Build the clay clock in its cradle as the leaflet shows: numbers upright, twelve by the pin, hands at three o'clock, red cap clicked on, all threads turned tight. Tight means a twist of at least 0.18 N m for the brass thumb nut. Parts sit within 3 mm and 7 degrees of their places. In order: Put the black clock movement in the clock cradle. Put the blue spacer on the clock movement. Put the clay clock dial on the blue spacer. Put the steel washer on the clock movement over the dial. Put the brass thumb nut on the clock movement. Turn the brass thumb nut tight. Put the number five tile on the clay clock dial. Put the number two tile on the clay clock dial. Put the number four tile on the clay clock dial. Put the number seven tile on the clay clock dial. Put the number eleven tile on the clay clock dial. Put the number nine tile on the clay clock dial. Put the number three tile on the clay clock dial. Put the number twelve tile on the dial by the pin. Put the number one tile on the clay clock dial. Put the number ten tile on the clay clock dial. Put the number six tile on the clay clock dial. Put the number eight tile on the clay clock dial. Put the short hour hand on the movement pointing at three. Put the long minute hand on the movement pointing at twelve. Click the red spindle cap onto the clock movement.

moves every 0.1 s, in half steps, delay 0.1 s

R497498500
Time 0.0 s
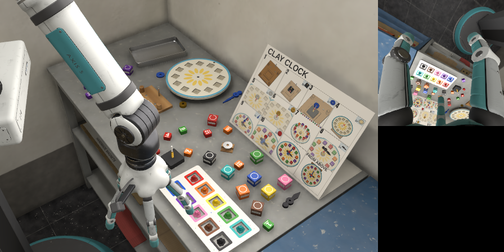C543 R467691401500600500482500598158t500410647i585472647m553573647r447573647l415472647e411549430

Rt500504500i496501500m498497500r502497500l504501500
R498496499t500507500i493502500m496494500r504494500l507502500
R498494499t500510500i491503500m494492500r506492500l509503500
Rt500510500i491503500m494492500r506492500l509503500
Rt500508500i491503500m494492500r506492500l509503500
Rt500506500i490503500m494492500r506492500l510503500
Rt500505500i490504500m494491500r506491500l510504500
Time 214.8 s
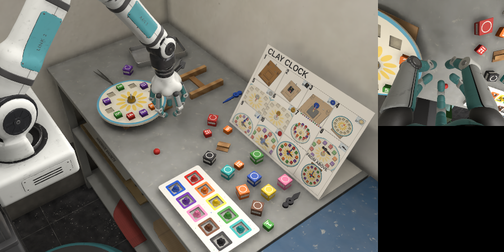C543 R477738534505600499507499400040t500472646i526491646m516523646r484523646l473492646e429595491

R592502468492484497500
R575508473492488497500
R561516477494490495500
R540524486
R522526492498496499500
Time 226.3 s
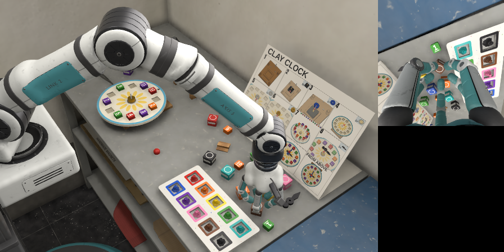C543 R538740438499600501423499564031t500476646i523492647m514519646r486519647l477492646e460612444

R524498460500496497500
R514498473
hold
R498498499
hold
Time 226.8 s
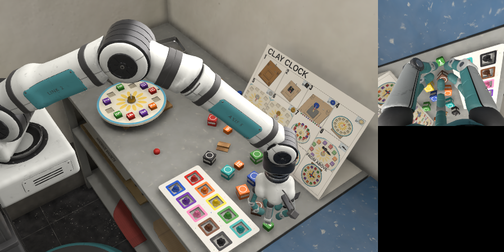C543 R543740431500600501422500562031t500476646i523492647m514519646r486519647l477492646e462616440

hold
R497498500
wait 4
R498498503
hold
hold
hold
R497506500t500503500i497501500m499498500r502497500l502501500
R496514502t500506500i494502500m497495500r503495500l506502500
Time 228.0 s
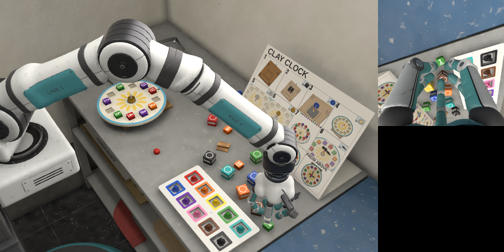C543 R543740431500600500422500562031t500476646i523492647m514519646r486519647l477492646e462616440

R498518503t500505500i495502500m495493500r503495500l509503500
R498516503t500505500i495502500m497496500r504495500l505502500
R498516503t500505500i495502500m497496500r504496500l505502500
R496516505t500501499i498501499m499498499r502498498l502501499
R496516505t500504497i492502496m495494496r505493495l508503496
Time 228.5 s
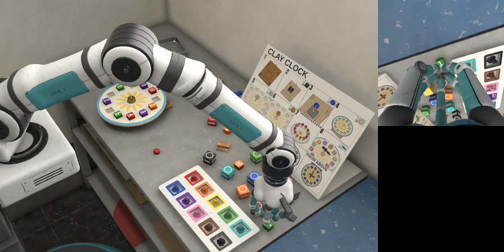C543 R543745432500600500422500562016t500484647i516495647m510513647r491513647l485495647e463619440

R498514503t500501500i499500500m499500500r500499500l501500500
R499508502t500503499i495502498m498497498r503496498l504501498
Rt500506497i491503495m495493495r506492495l508503495
Rt500509495i487504492m492489492r508489492l513504492
Rt500498502i502499502m502503502r498502502l497499502
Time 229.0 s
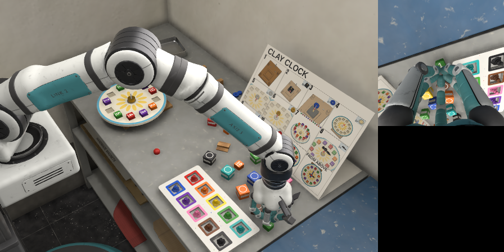C543 R543749432500600500422500562007t500488645i510497645m507509644r494509645l490496644e464621440

Rt500500503i501500503m500501503r499501503l499500503
Rt500499500i500501500m500500501r500499500l500501500
Rt500501500i500501500m500501500r500500501l500500501
R497500500m500499500r500499500l500501500
R497506500t500505498i494502497m496495497r504495497l506502497
R497512500t500501500i499500500m500499500r501499499l501501500
R500516500t500501499i499500499m499499499r502498498l502501499
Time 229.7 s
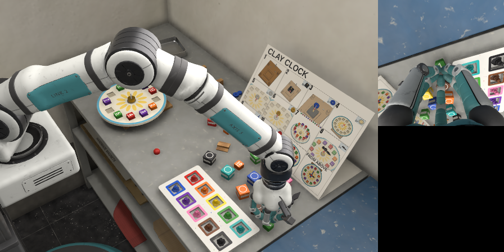C543 R542749432500600500422500562008t500488646i511497646m507510646r493509647l489496646e464621440

R500516500t500503499i496501498m498497498r503496498l504501498
R497512500t500501500i499500500m500499500r500499500l501500500
R497506500t500503499i496501498m498497498r502496498l504502498
R497504500r503496497l505502497
R497506500t500501500i500500501m499499500r500499500l501500500
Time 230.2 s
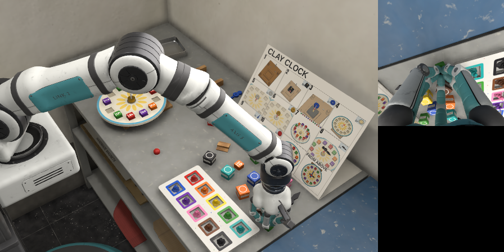C543 R543753432500600500422500562008t500488647i511497646m508510646r494509647l489496647e465624440

Ri499500500r500499500l501500500
Rt500504498i495502497m497496497r503495497l506502497
Rt500508496i490503494m494491494r506491494l511504494
Rm494492494
Rt500506497m495493496r505492495l509503495
R497504495t500505497i493502496m495494496r504493495l508502495
R500504490m496494496r504494496l507502496
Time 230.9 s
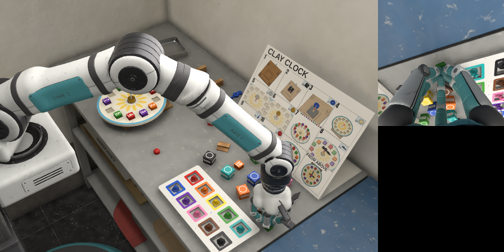C543 R543753432501600500422500562005t500490646i509497646m507509646r495508646l491497646e466624440

R502504484t500504498i494502497m496495497
R504504485
Ri493502496m496494496
hold
Rt500500501i501499501m500500501r499501501l499499501
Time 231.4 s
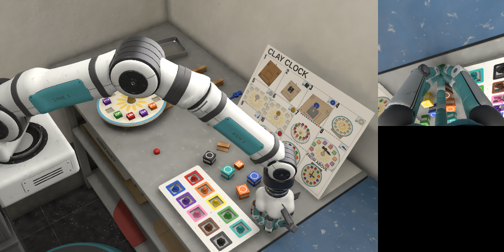C543 R544753430500600500422500562005t500489646i509497646m507509646r495508646l491497646e466626439

hold
hold
R496506499t500501499
hold
R498498499m499499500
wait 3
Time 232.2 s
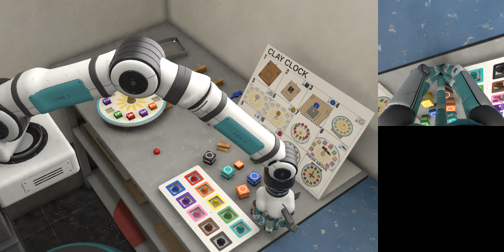C543 R544753430500600500422500562008t500488647i511496647m507510647r493510647l489496647e466626439

hold
R494502501
R494506501
R494506501
hold
Rm499499499l501501499
hold
Rt500501499i500501499l500501499
R494492501500502500500t500497499i504499499m502502499r498503499l497499499
R496476499500506500500t500494500i508498500m504506500r495507500l493498500
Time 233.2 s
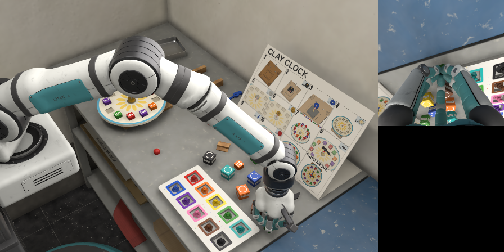C543 R544753430500600500422500562008t500488647i511496647m507510647r493509647l489496647e466625439

R498460499498520499500t500491500i510497500m505508500r494509500l491497500
R498454499500538500500t500490500i511497501m506509501r493509501l489497501
R500464500500550500500t500490499i510497500m506508500r494508500l490497500
R500480497500552500500t500494500
R500492500500548500500t500497500
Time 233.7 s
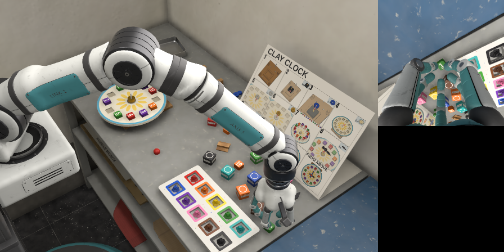C543 R544745429501600500440500580033t500475646i523493646m514519647r486520647l477493647e463620439

R500496500500542500500
R498498499500532500500
R498498499500524500500
R498498499500516500500
hold
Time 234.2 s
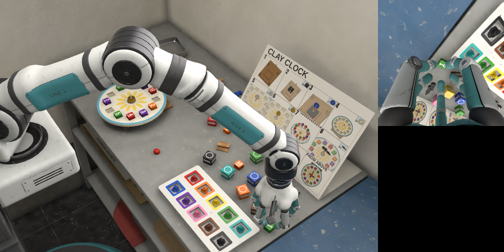C543 R544744429500600500471500596039t500472646i527491646m516522646r484523646l474492646e463620439

hold
hold
hold
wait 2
R492496504499492492500
R485496506500484484500
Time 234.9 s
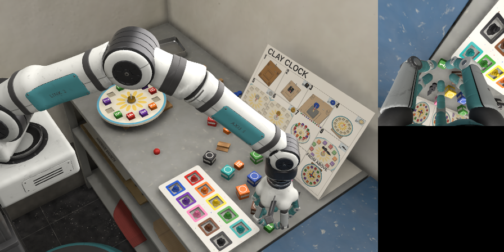C543 R545744429501600500473500596039t500472646i527491646m516522646r484523646l474492646e463620439

R482496506498484483500
R486498504498486486500
R492498504499490492500
hold
hold
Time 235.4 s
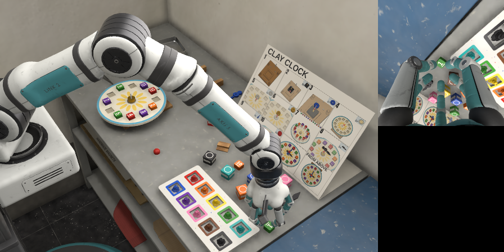C543 R542744430512599500462505592039t500472646i527491646m516522646r484523646l474492646e460613439

hold
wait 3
R502510497508488506500t500502500i498501500m499498500r501498500l502501500
R505522494515478510500t500502499i497501499m498497499r502497499l503501499
R505536494515478510500t500506498i492502497m495493497r505493497l508502497
R503542500511484506500t500501500i499500500m500500501r501499500l501500500
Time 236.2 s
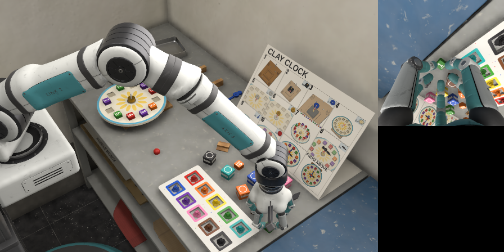C543 R543747430507599507453497588035t500474646i525492646m515520646r485521646l476492646e462617437

R500538503506492502500t500501499i498500499m499498499r501498499l502501499
R500528503t500498502i503499502m501502502r499502502l497499502
R499514502t500502501i499500501m499498501r501499501l501500501
R499506502t500503501m498498501r501498501l502500501
R499500502t500505500i497501500m497496500r502497500l504501500
